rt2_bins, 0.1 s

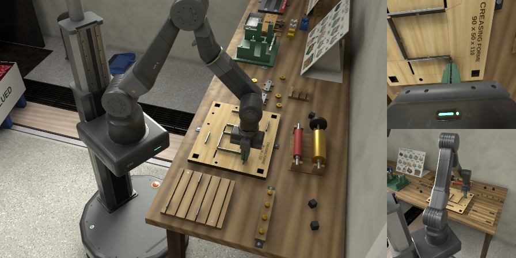R 464 236 23, 0 0 -100, 86 51 0, 2. Base. Camera 1048 -541 1039, -55 49 -68, 67 74 0

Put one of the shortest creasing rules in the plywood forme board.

0 128 128 126 128 128 128 255 128 128 128
